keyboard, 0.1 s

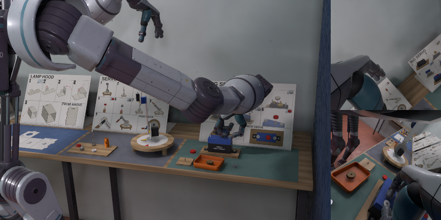R 250 625 1511, -1 100 0, -96 -1 28, 8, tips 24 38 133, 26 78 135, 9 54 92. L -73 191 1643, 0 100 0, -52 0 -85, 119, tips 21 14 152, 30 -130 154, 6 -130 154. Base. Camera 704, -1 31 95, 100 5 0

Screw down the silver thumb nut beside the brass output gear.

R> x5 thumb 0 2 0 index 1 -2 0
